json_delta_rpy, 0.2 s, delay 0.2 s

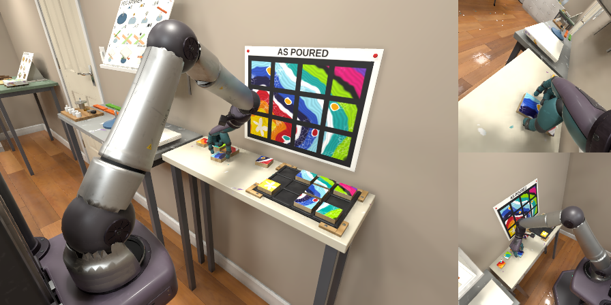R 547 197 26, 0 0 -100, -14 99 0, 38, tips 15 11 124, 15 83 125, 7 44 74, -10 40 66, -21 39 59. Base. Camera -20 -402 437, 64 62 -45, 69 -73 -2

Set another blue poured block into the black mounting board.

{}
